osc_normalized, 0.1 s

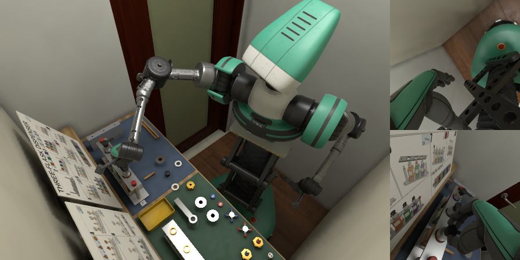R 537 -346 1045, 1 -2 -100, -25 -97 2, 17, tips 13 29 124, 27 60 125, 6 62 125, -10 43 56, -22 42 51. L 19 207 747, -38 -75 -54, 29 -65 70, 96, tips 15 12 123, 21 -106 124, 4 -106 125, -13 -107 122, -28 -104 102. Base. Camera 782 184 1846, -53 -39 -76, -59 81 0

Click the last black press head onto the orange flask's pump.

[-0.002, 0.001, -0.019, 0.000, 0.000, 0.000, 0.95, 0.000, 0.000, 0.000, 0.000, 0.000, 0.000, 0.000, 0.000, 0.000, 0.000, 0.000, 0.000, 0.000, 0.000, 0.000, 0.000, 0.000, 0.000, 0.000, 0.000, 0.000, -1.00, 0.000, 0.000, 0.000, 0.000, 0.000, 0.000, 0.000, 0.000, 0.000, 0.000, 0.000, 0.000, 0.000, 0.000, 0.000, 0.000, 0.000, 0.000]
